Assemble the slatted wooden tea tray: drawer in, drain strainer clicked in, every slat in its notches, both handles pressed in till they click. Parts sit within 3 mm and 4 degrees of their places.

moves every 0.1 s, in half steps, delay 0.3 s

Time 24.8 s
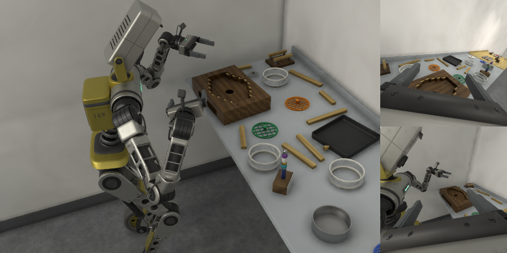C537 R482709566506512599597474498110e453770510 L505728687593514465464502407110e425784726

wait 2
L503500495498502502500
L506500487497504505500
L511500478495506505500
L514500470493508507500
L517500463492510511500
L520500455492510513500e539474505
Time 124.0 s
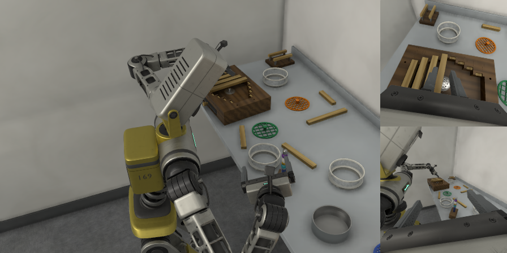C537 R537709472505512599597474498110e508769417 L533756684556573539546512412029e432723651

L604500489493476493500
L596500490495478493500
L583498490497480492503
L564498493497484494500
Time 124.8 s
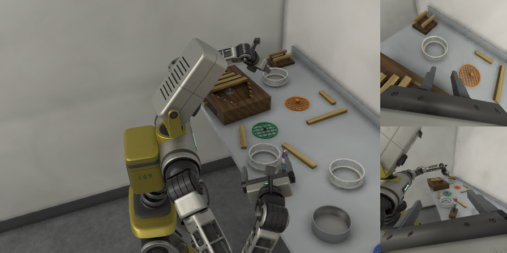C537 R538709472505512599597474498110e508769417 L569755680549572549570500429037e472733656

hold
B500500499
B499500491
B497500477
L502500498 B495500460
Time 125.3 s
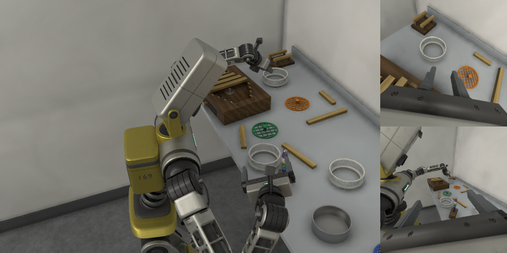C537 R537709472505512599597474498110e508769417 L570755680549572549570500429037e473734656

R498500498 L501498496 B493500446
R498500498 B491501436
R498500498 L502498498 B490501431
B491501431
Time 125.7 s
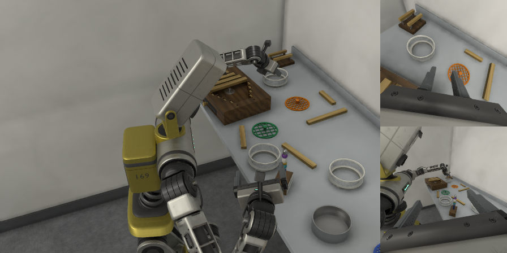C537 R527709462518512598595474486110e495769412 L587756664555572542560500420037e485734653

B492500435
B493500444
L498500502 B494500457
B496500473
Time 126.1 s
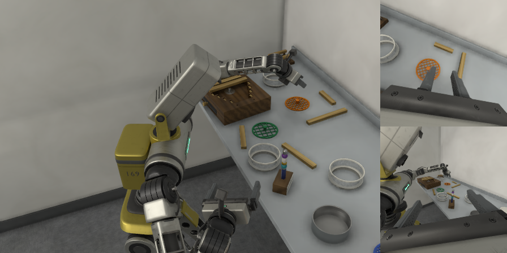C537 R511709450535512593591474469110e467770407 L606755638562572532545500411037e507734645

R502500502 L499502504
R504500501 L499502504
hold
hold
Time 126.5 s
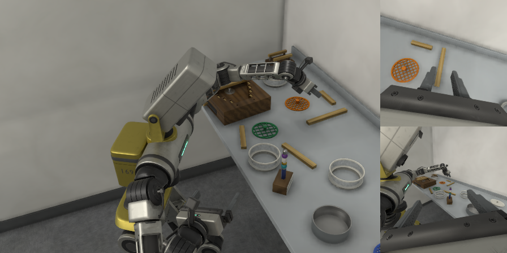C537 R502709445543512589588474461110e454770406 L614755624564572526537500407037e515734640

hold
L502514502
L505528503
L509546505
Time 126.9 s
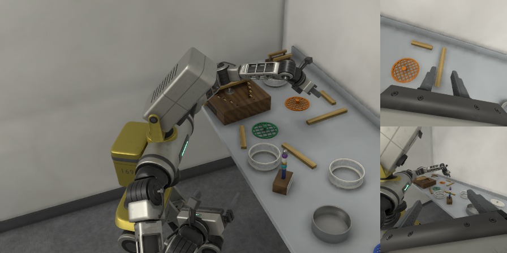C537 R503709446543512589588474461110e455769406 L613755625564572526537500407037e514734640

L511558505
L510566503
L510560503
L508546503
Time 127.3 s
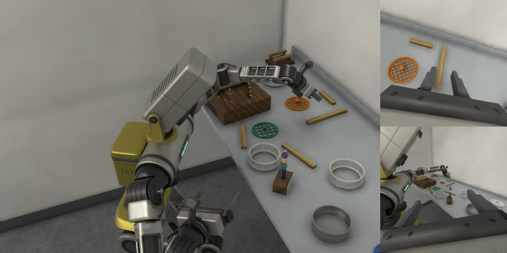C537 R503709446543512589588474461110e455769406 L615764626564572526538500407037e514735640

L505532503
L502518502
hold
hold
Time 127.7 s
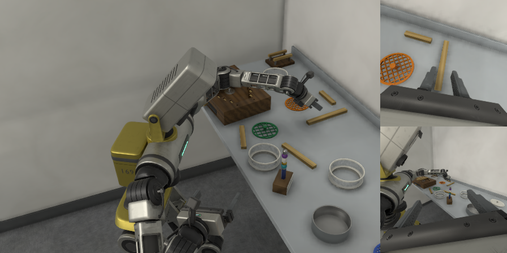C537 R503709446543512589588474461110e455769406 L617775627564572526537500407037e515738640

hold
L513508504
L528520510
L543534518
L552540523500498500500
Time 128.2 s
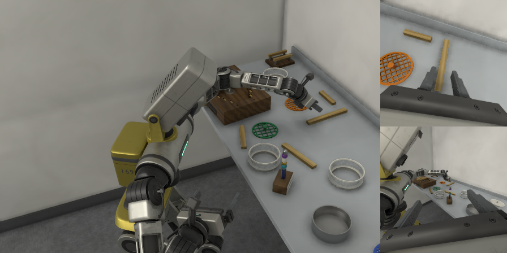C537 R503709446543512589588474461110e455769406 L617776627564572526537500407037e515738639

L549540521
L540538514
L528534510
L517528508
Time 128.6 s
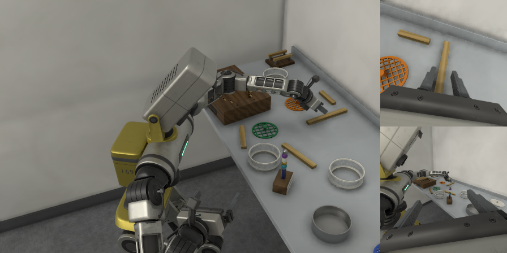C537 R503709446543512589588474461110e455769406 L626783631564572526538500408037e522742634

L509518505
hold
hold
hold
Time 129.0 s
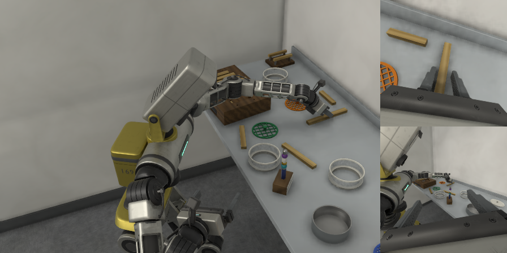C537 R503709446543512589588474461110e455769406 L632790633564572526538500408037e526745630

L500500500500500500463
hold
hold
hold
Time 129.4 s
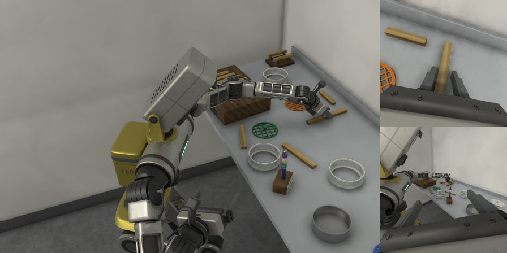C537 R503709446543512589588474461110e455769406 L632790633564572526538500408032e526745630

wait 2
L500482500
L500462500
L500434500
L498416500
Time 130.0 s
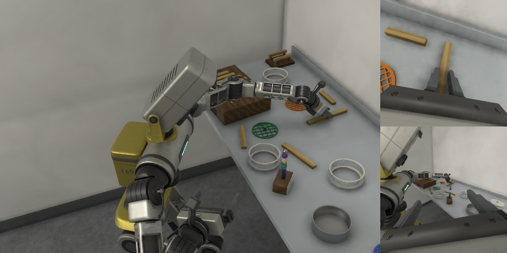C537 R503709446543512589588474461110e455769406 L632789633564572526538500408021e526745630

L496402501
L490398501500502500500
L469406507500506500500
L441422512500510500500
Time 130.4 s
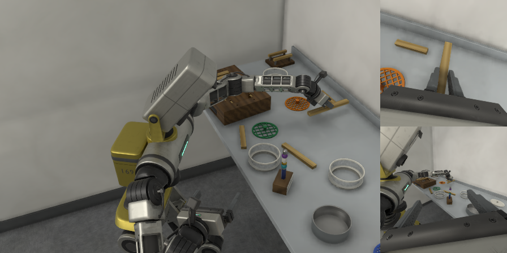C537 R503709446543512589588474461110e455769406 L631770633564572526538500408021e526740631

L418452520500512500500
L402480522500514500500
L396496521500516500500
L394500521500516502500
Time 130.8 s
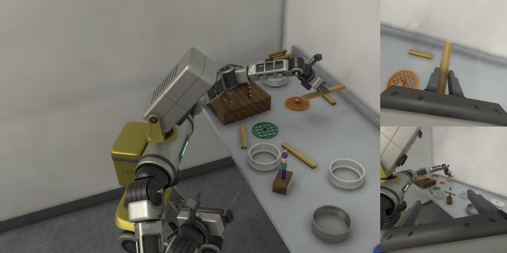C537 R503709446543512590588474461110e455769406 L618755636566572522531500405021e516734639

L402502518498516502500
L413504516498514502500e402466522
L433504514498510500500e425482513
L455502508500508500500e448488505
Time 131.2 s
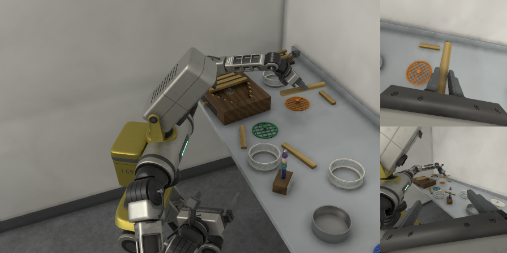C537 R503709446543512590588474461110e455769406 L599755640568572515521501402021e492726649

L478502503
L492502501
hold
hold
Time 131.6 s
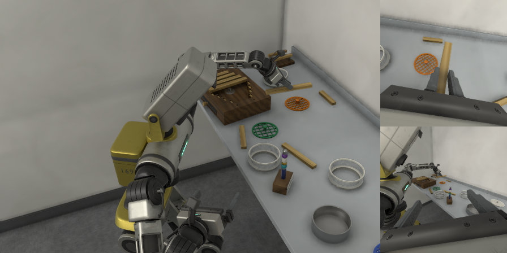C537 R503709446543512589588474461110e455769406 L588755641569572511516500401021e480723651

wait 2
B497500505
B487500518
L498500502 B474499536
R496498503 L495498505 B462498551
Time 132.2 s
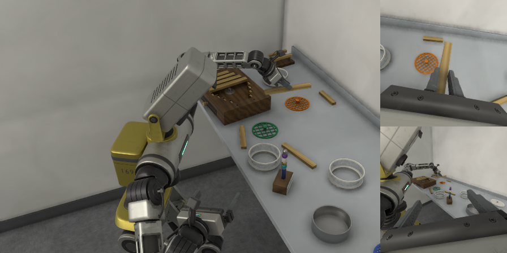C537 R503709446543512590589474461110e455769406 L587755642568572511516500401021e480723651

L495498505 B456498560
B455498561
R500500502 L498500500 B460498555
L500500498 B470498542
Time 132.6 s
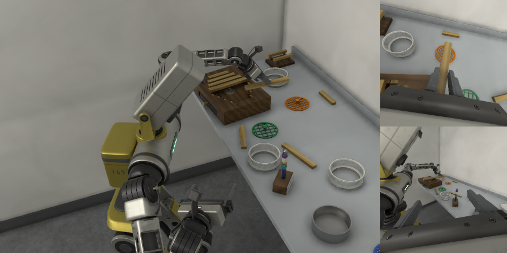C537 R500709457530512595593474474110e457769411 L556755663566572521529500404021e448723657

R502502498 B483499523
L506502497
R504502497 L508502497
hold
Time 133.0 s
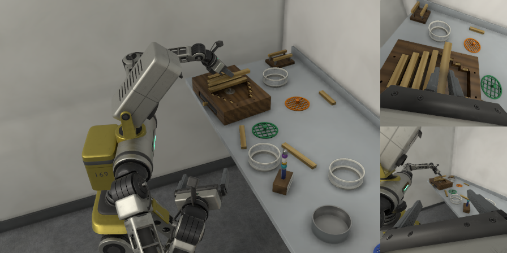C537 R494709466518512598595474486110e459769415 L524755677564572529541500409021e418723657

hold
hold
hold
hold
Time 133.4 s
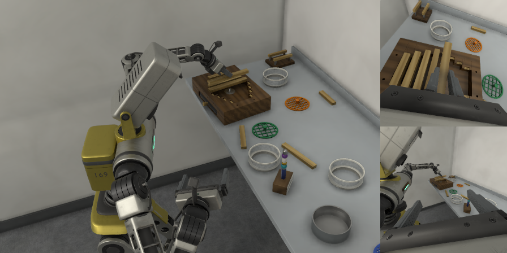C537 R495709466518512598595474486110e459769415 L525755677563572529541500409021e419723658

L504516501509500505500
L510532501520500509500
L514544498524500513500
L512546500522500513500
L508544501515500508500
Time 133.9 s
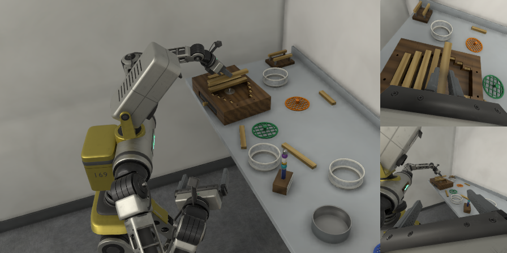C537 R495709466518512598595474486110e459769415 L526758677561572532541505409021e421723658

L504538501507500503500
L500526500
L500516500
L502508502
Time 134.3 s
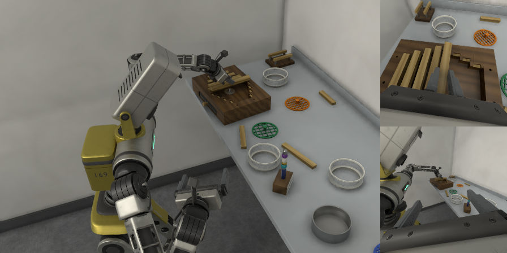C537 R495709466518512598595474486110e459769415 L528768677556571542540521411021e425725659

L505504503
L504502501
L502502498502500498500
L501504496
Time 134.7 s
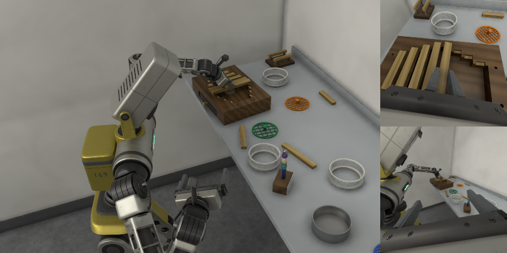C537 R495709466518512598595474486110e459769415 L529770677556572542540521411021e426725659

L499504496498500498500
L500504498492500497500
L498504500489500495500
L498504500491500495500
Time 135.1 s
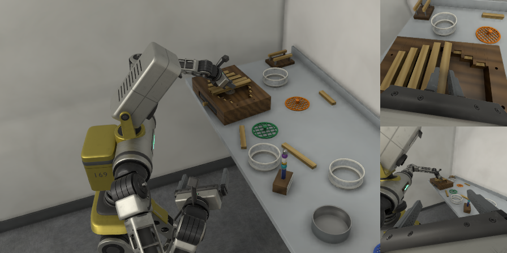C537 R495709466518512598595474486110e459769415 L529771677557571542540521411021e426725659

hold
L500500498500500500500
hold
hold
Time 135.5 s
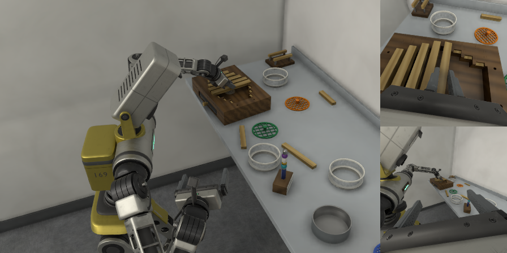C537 R495709466518512598595474486110e459769415 L529772677559571538541514410021e425724659

L502500498500500500510
L502500498500500500505
hold
L500500500
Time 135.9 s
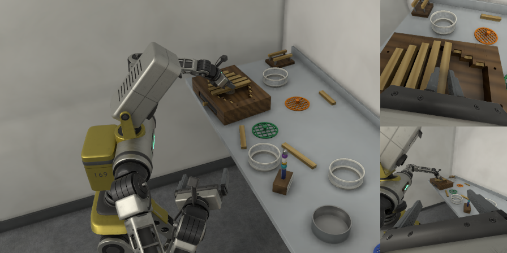C537 R495709466518512598595474486110e459769415 L529772677559571538541515410021e425724659

L500498500
L500484500
L500464500
L500442500
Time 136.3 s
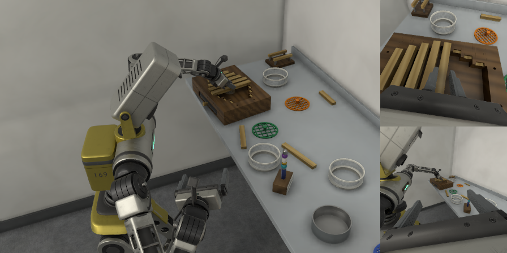C537 R495709466518512598595474486110e459769415 L529771677559571538541515410026e425724659

L503430493500504500500
L518440469498514500500
L533462445496524503503
L542484427496530503500
